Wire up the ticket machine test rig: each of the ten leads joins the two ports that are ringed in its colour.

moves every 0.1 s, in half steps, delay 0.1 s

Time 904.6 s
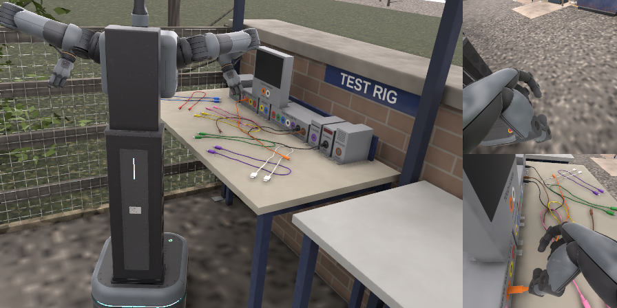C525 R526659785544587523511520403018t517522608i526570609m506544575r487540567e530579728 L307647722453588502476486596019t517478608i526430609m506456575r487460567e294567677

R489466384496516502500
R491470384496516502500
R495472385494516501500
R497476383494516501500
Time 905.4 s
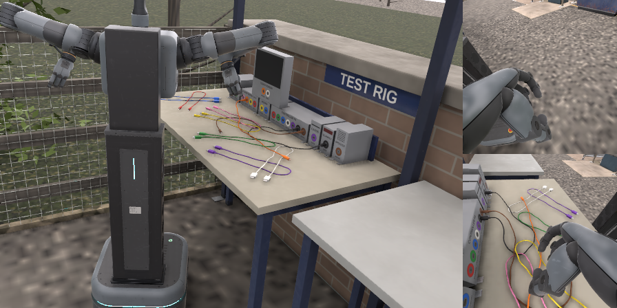C525 R525648737547588510490516402019t517522608i526570609m506544575r487540567e543568693 L307647722453588502476485596019t517478608i526430609m506456575r487460567e294567677

R514494467496508502500
R509500487
R504502496498502500500
hold
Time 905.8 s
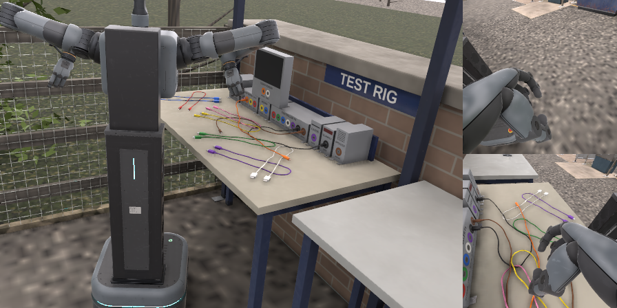C525 R526647733547588506486514402019t517522608i526570609m506544575r487540567e543567689 L307647722453588502477485596019t517478608i526430609m506456575r487460567e294567677

hold
B500500499
B500500494
B500500484
B500500471
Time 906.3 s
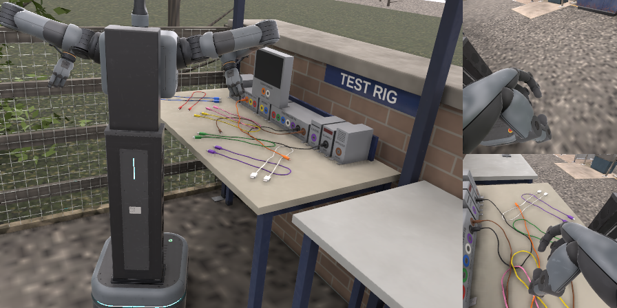C525 R527647732547588506485514402019t517522608i526570609m506544575r487540567e543567687 L307647723453588502477485596019t517478608i526430609m506456575r487460567e295567679

R502500498 B500500459
L504498502 B500500449
B500500442
B500500435
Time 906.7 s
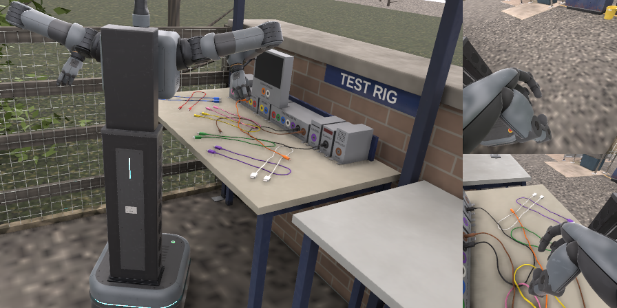C525 R535647720547588500475514404019t517522608i526570609m506544575r487540567e546567674 L315647735454588507488485598019t517478608i526430609m506456575r487460567e297567692

B500500430
R500500498 B500500425
L502500500 B500500423
B500500422
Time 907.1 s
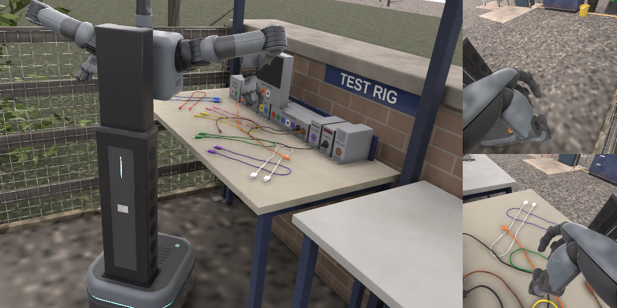C525 R546647690546588489453514413019t517522608i526570609m506544575r487540567e546567640 L337647758457588518512485598019t517478608i526430609m506456575r487460567e311567724

B500500423
B500500426
B500500430
B500500437
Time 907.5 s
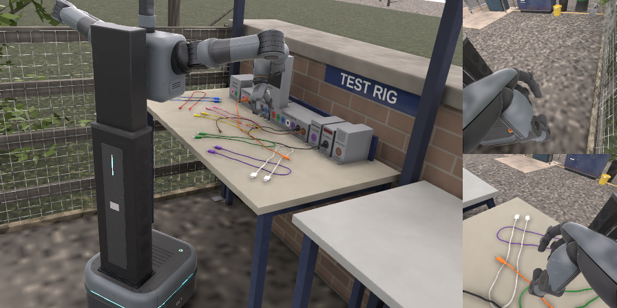C525 R550647660542588479434514426019t517522608i526570609m506544575r487540567e538567612 L363647774462588528534486593019t517478608i526430609m506456575r487460567e329567747

L498500500 B500500445
B500500455
R500498502 B500500465
L498500500 B500500475
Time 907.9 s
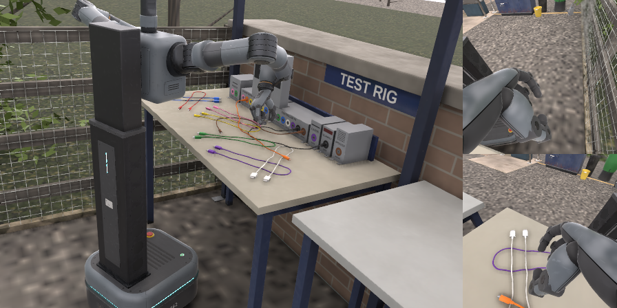C525 R549647639538588472423514438019t517522608i526570609m506544575r487540567e530567595 L382647782467588533548486586019t517478608i526430609m506456575r487460567e343567759

L496500500 B500500486
R500500502
hold
hold
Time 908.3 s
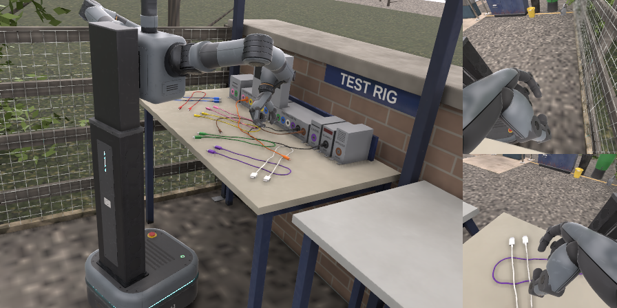C525 R548647635537588471421514441019t517522608i526570609m506544575r487540567e529567593 L386647783468588535552485584019t517478608i526430609m506456575r487460567e345567761

hold
R500500500
hold
hold
L518502498t500498500i500501500
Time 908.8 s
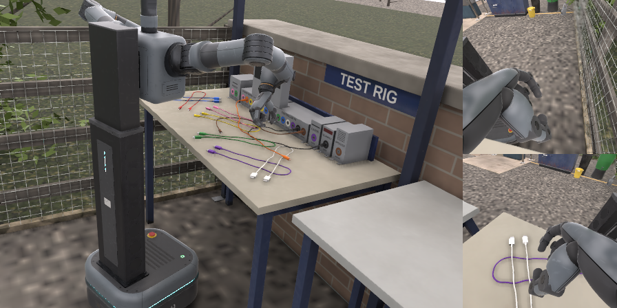C525 R548647635537588471421514441019t517522608i526570609m506544575r487540567e529567593 L386647783468588535551485584019t517478608i526430609m506456575r487460567e345567760

L540504498500498498500t500495499i500504499m500500499r500500499
L565508497502496498500t500498500i500502500m500500501
L585510495502496498500t500497499i500503499m500499500
L601512495t501491497i500508497m500500497r500499498
